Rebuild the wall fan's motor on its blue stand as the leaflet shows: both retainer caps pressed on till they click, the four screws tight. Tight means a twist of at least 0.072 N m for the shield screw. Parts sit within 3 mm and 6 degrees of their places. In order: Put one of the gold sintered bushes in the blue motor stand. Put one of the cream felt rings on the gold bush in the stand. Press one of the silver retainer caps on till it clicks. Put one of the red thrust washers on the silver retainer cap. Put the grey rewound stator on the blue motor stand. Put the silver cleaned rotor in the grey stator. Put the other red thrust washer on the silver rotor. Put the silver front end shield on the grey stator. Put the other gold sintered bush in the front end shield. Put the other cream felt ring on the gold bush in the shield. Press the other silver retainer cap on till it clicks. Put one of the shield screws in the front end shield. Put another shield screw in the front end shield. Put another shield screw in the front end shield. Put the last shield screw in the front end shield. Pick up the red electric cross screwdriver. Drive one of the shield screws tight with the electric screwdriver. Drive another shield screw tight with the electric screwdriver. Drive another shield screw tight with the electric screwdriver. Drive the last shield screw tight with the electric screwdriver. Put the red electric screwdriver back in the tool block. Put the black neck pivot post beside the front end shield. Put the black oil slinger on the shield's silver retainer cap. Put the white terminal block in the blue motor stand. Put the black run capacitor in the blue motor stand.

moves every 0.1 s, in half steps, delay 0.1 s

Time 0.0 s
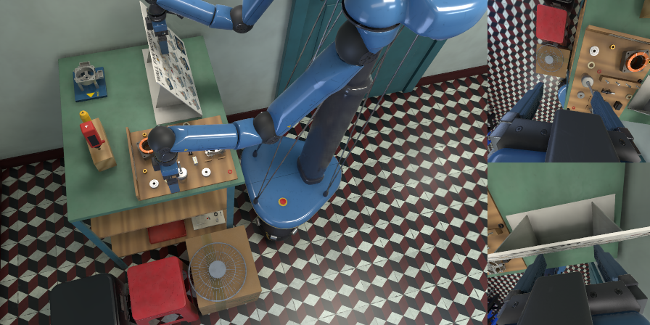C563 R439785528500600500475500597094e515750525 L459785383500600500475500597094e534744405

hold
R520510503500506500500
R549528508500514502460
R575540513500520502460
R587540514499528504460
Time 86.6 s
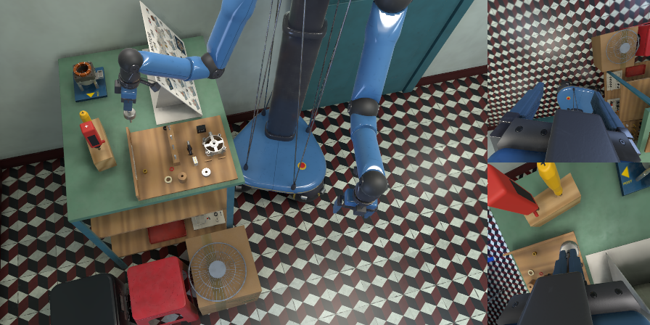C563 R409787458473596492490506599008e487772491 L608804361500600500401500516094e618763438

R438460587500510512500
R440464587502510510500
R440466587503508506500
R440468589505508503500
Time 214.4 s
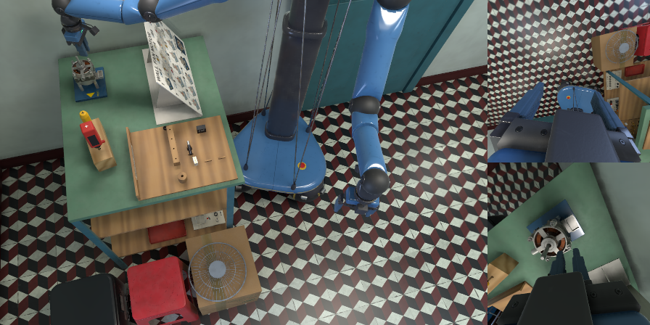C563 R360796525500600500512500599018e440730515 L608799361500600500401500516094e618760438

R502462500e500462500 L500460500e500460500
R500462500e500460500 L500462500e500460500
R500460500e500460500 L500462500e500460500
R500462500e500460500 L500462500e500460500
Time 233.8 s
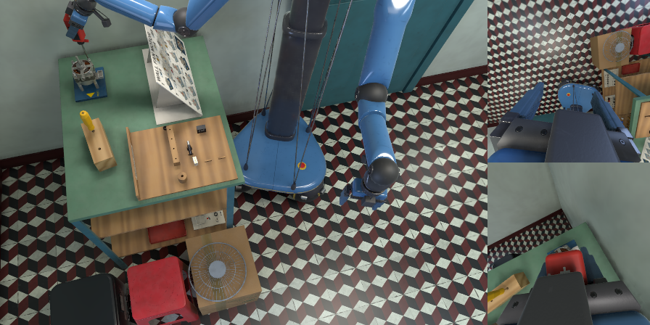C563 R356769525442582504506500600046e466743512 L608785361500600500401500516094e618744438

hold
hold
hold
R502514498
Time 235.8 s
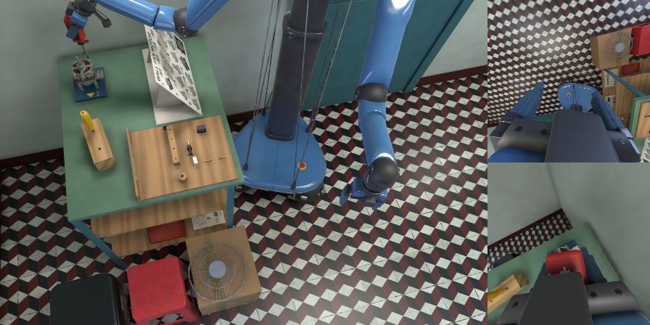C563 R356770525442582503506500600046e466743512 L608785361500600500401500516094e618744438

hold
hold
hold
hold
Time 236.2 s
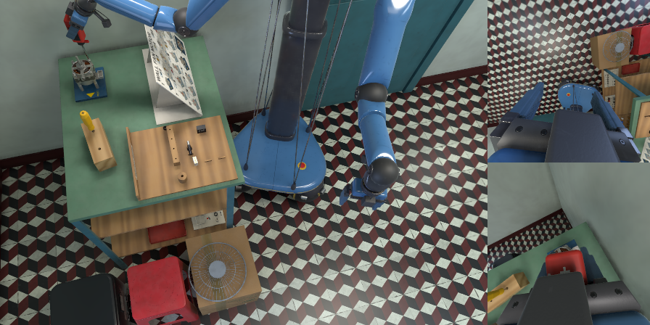C563 R356770525442582503505500600046e466743512 L608785361500600500401500516094e618744438

hold
R502512500
hold
hold
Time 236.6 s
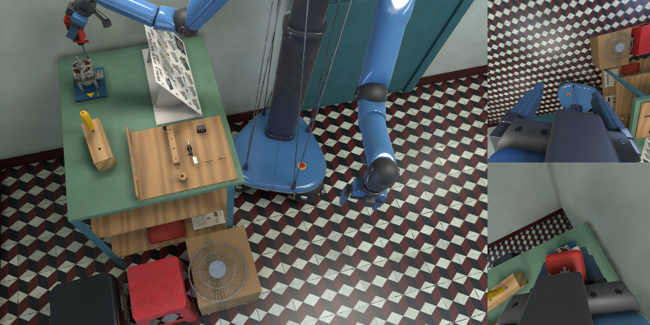C563 R356770525442582503504499600046e466743512 L608785361500600500401500516094e618744438

hold
hold
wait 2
R502506500498502498500
R502500500500500500500
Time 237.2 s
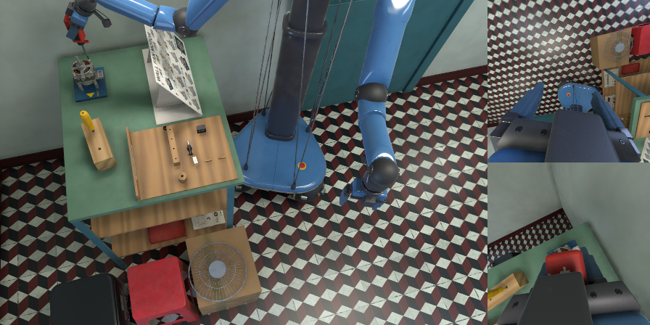C563 R356770525442582502504500600046e466743513 L608785361500600500401500516094e618744438

R502498498500494500500
R502496498500490500500
R502494500498492500500
R502490500498494500500
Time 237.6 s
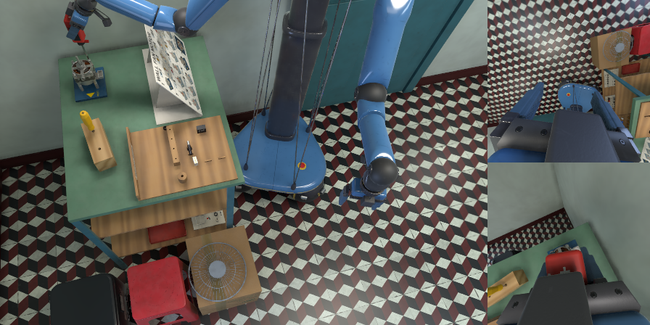C563 R356770524442582500499499600046e467743513 L608785361500600500401500516094e618744438

R502486498500496500500
R502484500
hold
hold
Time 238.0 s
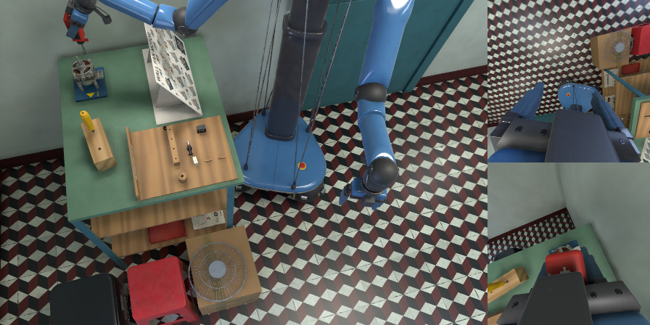C563 R357768524442582498497500600046e466743513 L608785361500600500401500516094e618744438

hold
R471494495500504498500
R441492488500510498500
R430490483500512500500
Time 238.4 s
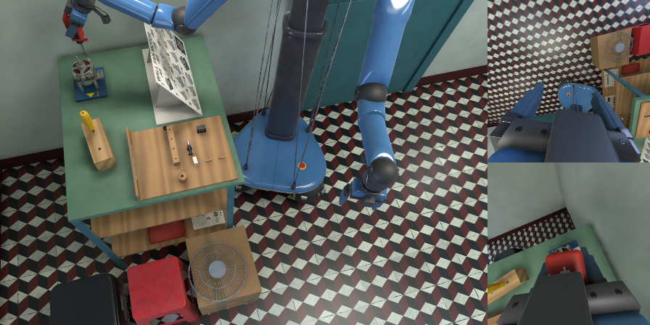C563 R354768524443582499498500600046e464741513 L608785361500600500401500516094e618744438

R437492484500512500500
R462492490
hold
R504494499498502500500
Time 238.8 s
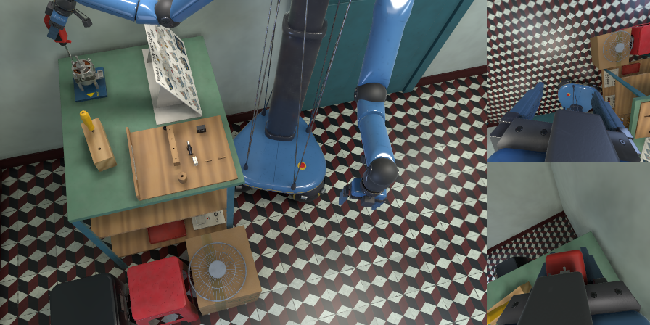C563 R341767521443582503505500600046e453732512 L607785361500600500401500516094e618744438

R504494501
R502496502500500500500
hold
R500504500
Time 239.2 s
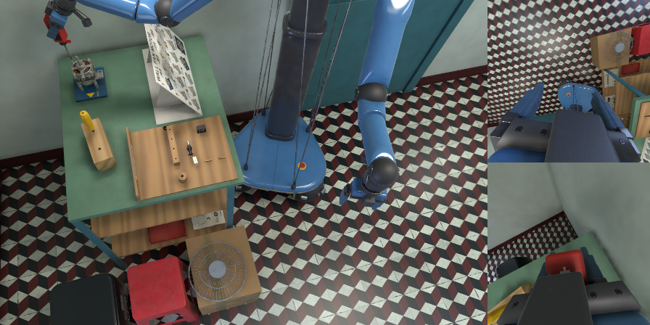C563 R341766521443582503506500600046e453732512 L608785361500600500401500516094e618744438

R500512500
R502516500
R502514500
R504512499
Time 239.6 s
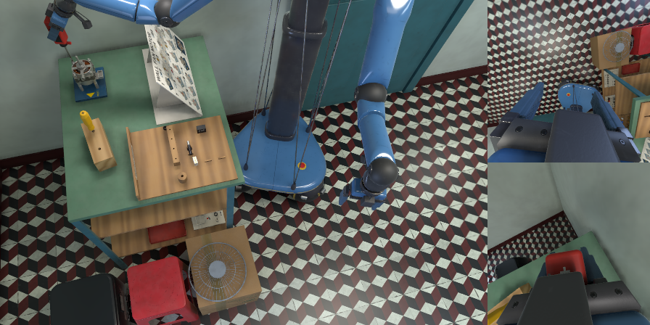C563 R341769521443582503506500600046e453732511 L608785361500600500401500516094e618744438

R504512499
hold
hold
hold
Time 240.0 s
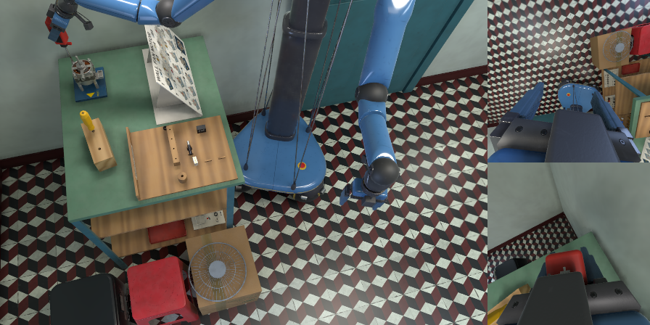C563 R341769521442581503506500600046e454733511 L608785361500600500401500516094e618744438

hold
R502514500
hold
hold
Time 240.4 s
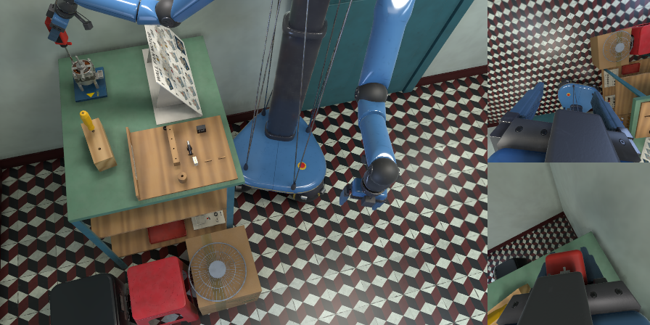C563 R341769521442582503506500600046e453732511 L608785361500600500401500516094e618744438

hold
hold
hold
hold
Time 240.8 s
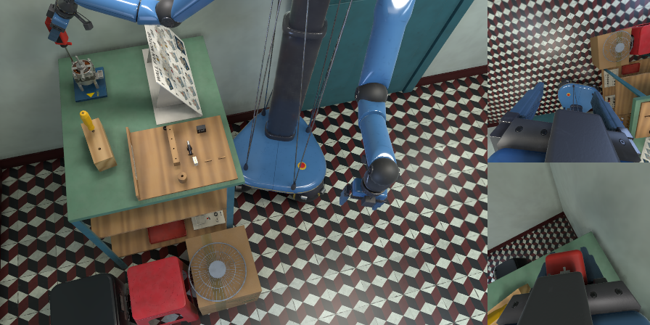C563 R341769521442582503506500600046e453733511 L608785361500600500401500516094e618744438

hold
hold
hold
hold
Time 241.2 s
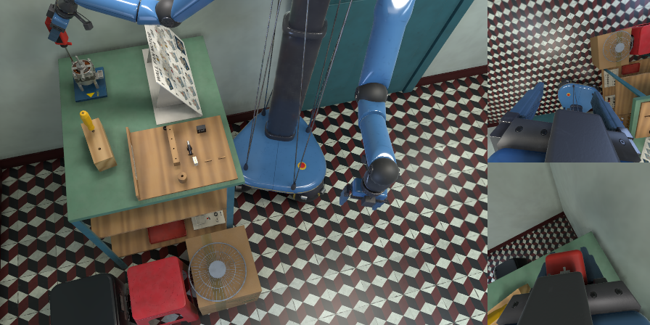C563 R341769521442582503506500600046e453733511 L608785361500600500401500516094e618744438

hold
R502514500
hold
hold
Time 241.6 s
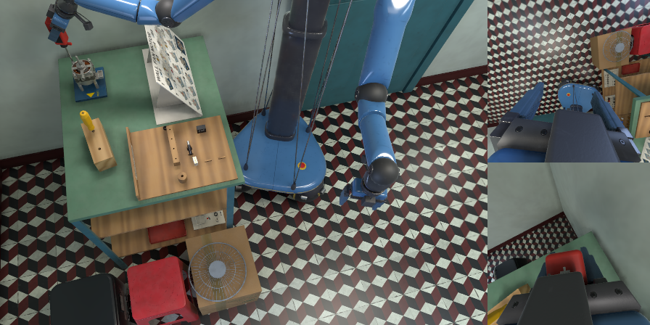C563 R341769521442582503506500600046e453733511 L608785361500600500401500516094e618744438

hold
hold
hold
hold
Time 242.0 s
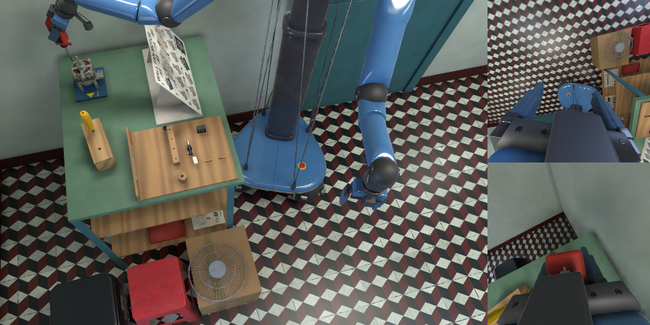C563 R341770521442582503506500600046e453733511 L608785361500600500401500516094e618744438

R502514498
hold
hold
hold
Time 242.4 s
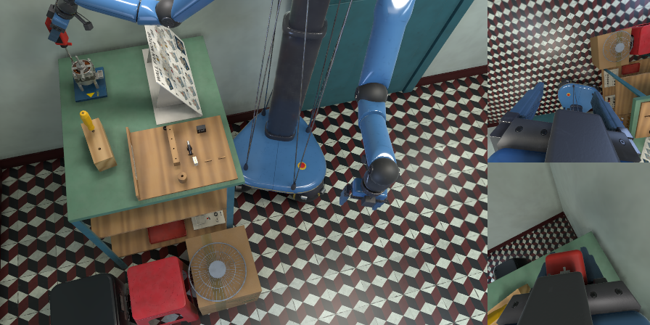C563 R341770521442582504506500600046e453733511 L608785361500600500401500516094e618744438

hold
hold
hold
hold
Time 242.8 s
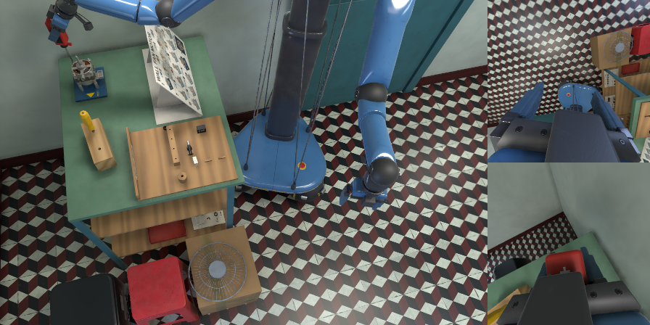C563 R341770521442582504506500600046e454733511 L608785361500600500401500516094e618744438

hold
hold
R502512500
hold
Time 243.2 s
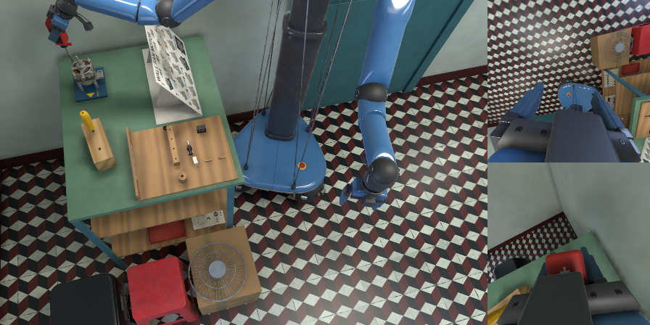C563 R341770521442582503506500600046e454733511 L608785361500600500401500516094e618744438

hold
hold
hold
hold
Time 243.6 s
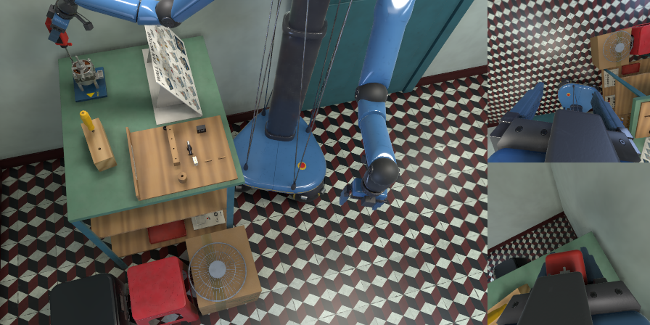C563 R341770521442582503505500600046e454733511 L608785361500600500401500516094e618744438

hold
hold
R502506500498504498500
R502500500498502500500
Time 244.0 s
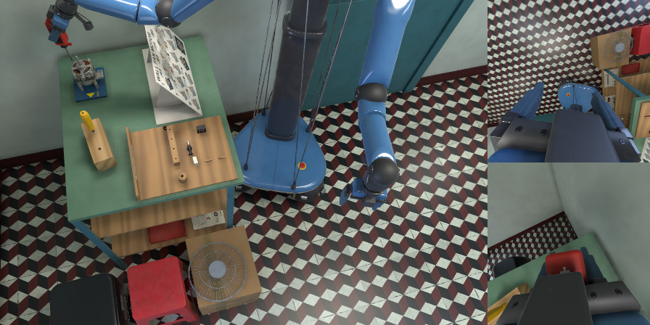C563 R341770521442582503504499600046e453733511 L608785361500600500401500516094e618744438

R502498500498498500500
R502496498500494500500
R502492498500492500500
R502488500498492500500
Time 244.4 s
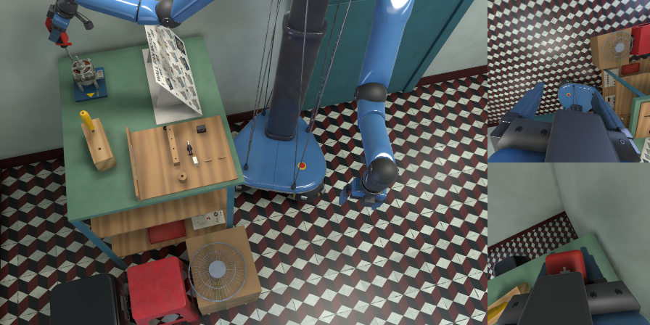C563 R341770521442582501501499600046e454733512 L608785361500600500401500516094e618744438

R502486500
R502486502500498500500
hold
R500494502
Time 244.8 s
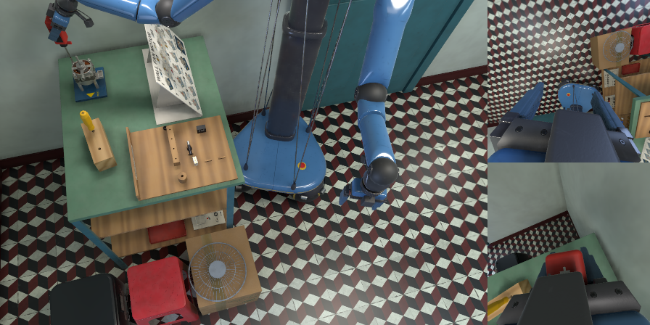C563 R341768520442582498498500600046e454733512 L608785361500600500401500516094e618744438

R500496500
hold
R503496495
R510494472500506500500
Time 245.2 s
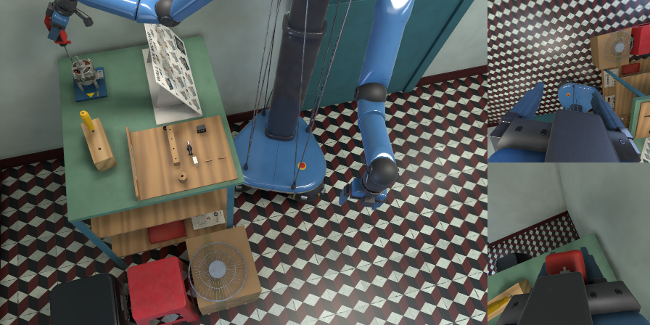C563 R341767520442582499498500600046e454733512 L608785361500600500401500516094e618744438

R515492447500510500500
R519492432500510498500
R517492434500510498500
R512494460
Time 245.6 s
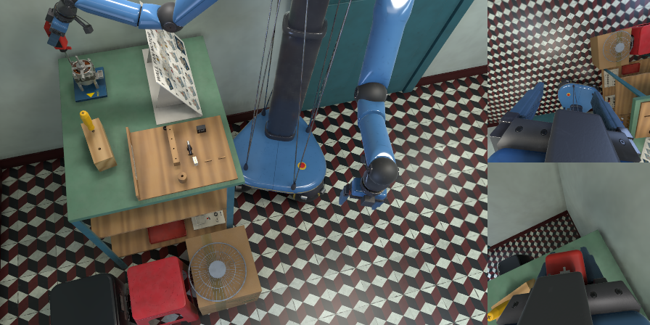C563 R344766509443582502504500600046e456735505 L608785361500600500401500516094e618744438

hold
hold
hold
hold
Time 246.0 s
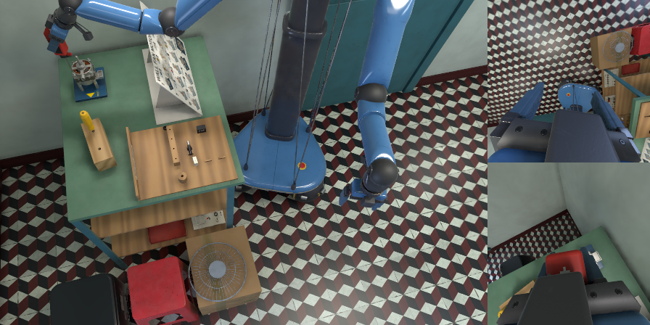C563 R345766506443582503506500600046e456736505 L608785361500600500401500516094e618744438

hold
R502504498
R502510500
R502516500
